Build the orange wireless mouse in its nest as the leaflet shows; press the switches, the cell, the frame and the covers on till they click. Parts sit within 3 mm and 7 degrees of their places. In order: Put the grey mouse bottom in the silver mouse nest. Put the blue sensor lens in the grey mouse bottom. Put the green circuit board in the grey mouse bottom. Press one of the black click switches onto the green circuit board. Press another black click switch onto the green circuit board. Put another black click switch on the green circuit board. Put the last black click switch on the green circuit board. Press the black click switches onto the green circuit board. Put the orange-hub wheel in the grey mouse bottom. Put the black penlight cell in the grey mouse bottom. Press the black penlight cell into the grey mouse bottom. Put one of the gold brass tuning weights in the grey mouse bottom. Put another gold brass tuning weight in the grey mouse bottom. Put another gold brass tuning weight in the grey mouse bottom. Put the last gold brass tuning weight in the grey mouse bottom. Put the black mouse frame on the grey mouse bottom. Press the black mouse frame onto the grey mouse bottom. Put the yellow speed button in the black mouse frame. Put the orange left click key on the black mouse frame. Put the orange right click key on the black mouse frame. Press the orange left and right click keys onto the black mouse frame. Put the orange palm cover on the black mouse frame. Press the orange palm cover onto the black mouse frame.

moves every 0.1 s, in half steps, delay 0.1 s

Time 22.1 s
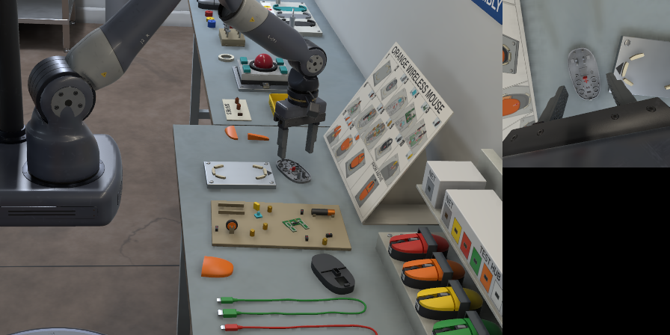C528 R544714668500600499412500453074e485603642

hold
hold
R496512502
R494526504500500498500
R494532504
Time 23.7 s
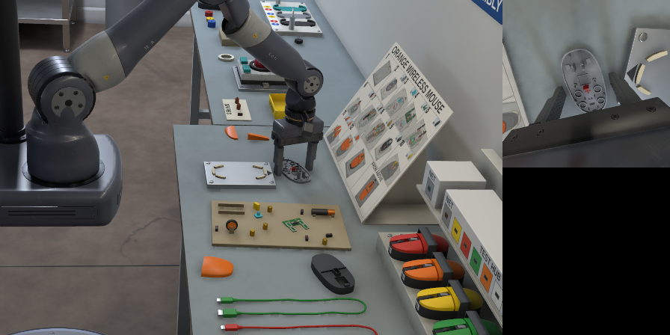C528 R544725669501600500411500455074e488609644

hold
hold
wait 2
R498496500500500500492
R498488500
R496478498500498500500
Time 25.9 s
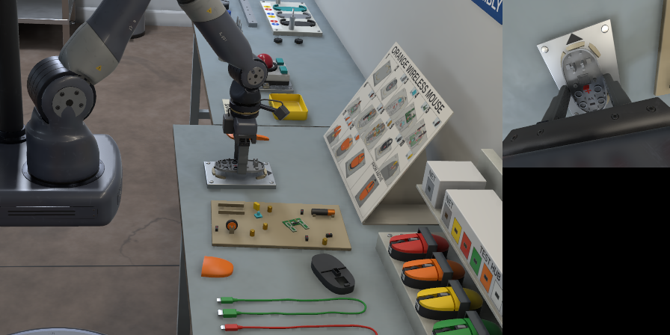C528 R512719659500600500512500401057e471590638

hold
hold
hold
R500500498
R502500500
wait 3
R498502496
R498506494502498498500
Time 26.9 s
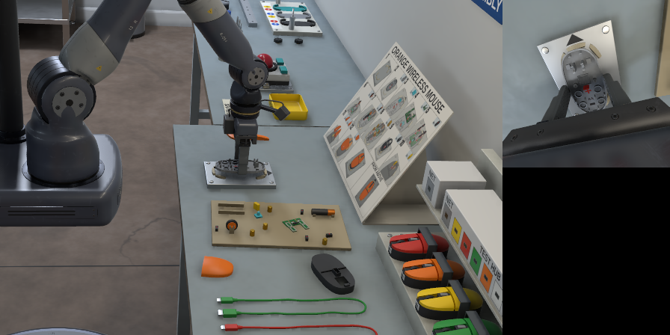C528 R512720659500600500512500401057e472591638

R498510494
R500510496
R500508498
R498506500
hold
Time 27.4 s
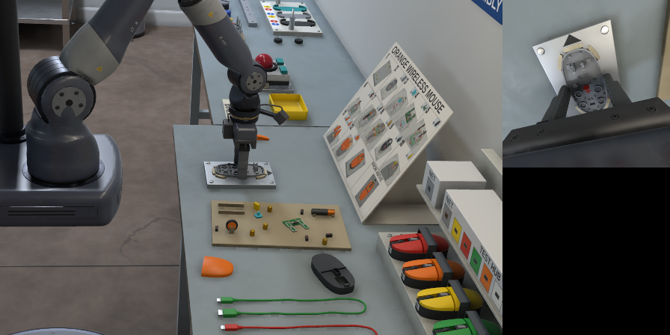C528 R512722658501600501513500401057e473592639

hold
R500498498
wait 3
R498502500500500500510
R498502500500500500509
hold
hold
R500500498
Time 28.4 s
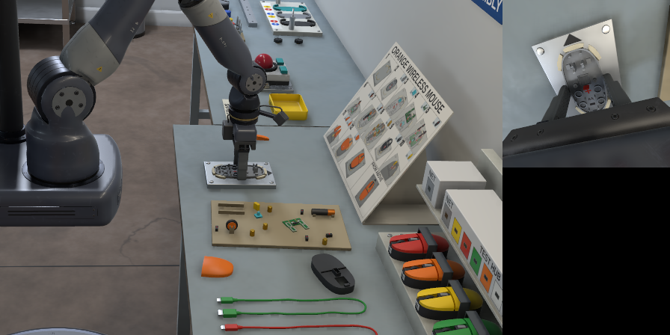C528 R512723658501600501513500401064e474592639

hold
R500498498
R498490498
R500476498500502500500
R502462494500506500500
R508450488500514500500
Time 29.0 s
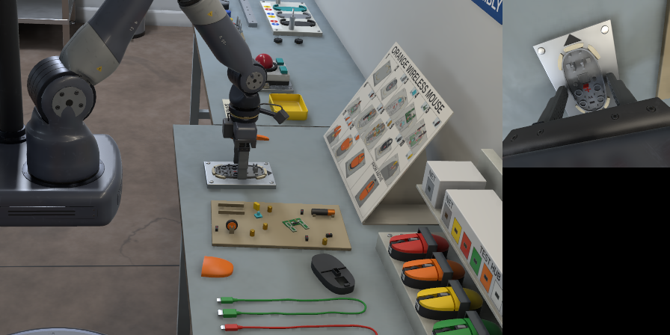C528 R512721658501600500513500401066e472591638

R524444468500528500500
R540440448500540500500
R552440430500550500500
R560442422500558500500
R566448416500564500500
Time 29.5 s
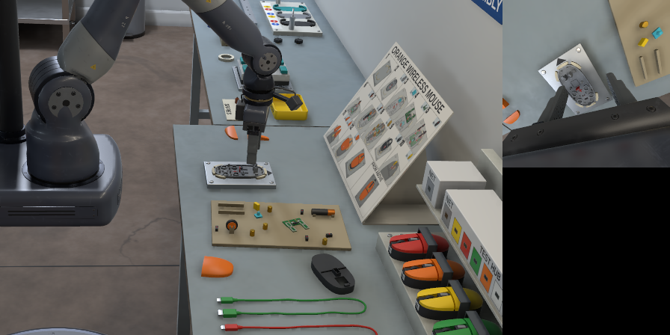C528 R522704646501600500478501403066e467584626

R564452418498564500500
R564456418498564500500
R564460416500562500500
R564466416500558500500
R562472420500554500500
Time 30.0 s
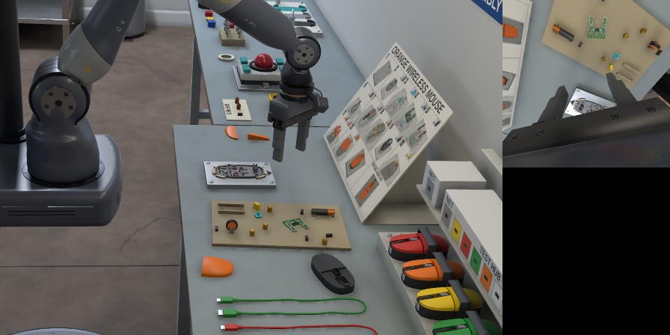C528 R540692623500600500427500432066e472586616

R554480430498544500500
R544492444498534500500
R528504462500522500500
R516512476500514498500
R506510490
